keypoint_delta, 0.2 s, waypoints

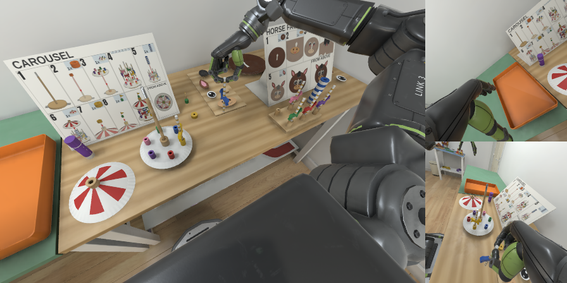R 34 283 422, -3 95 -32, -100 -2 4, 0, tips 18 35 106, 19 54 108, 7 45 63, -10 43 57, -22 41 51. L -571 185 -31, 0 100 -1, 48 -1 -88, 96, tips 15 12 123, 21 -106 124, 4 -106 125, -13 -107 122, -28 -104 102. Base. Head -29 54. Camera 485, 0 81 58, 100 0 0

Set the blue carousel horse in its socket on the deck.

R443501483512499501512499495t501505498i501495498m500500501r500500501l500500500 L500500500500500500500500500 B500500500 E500500
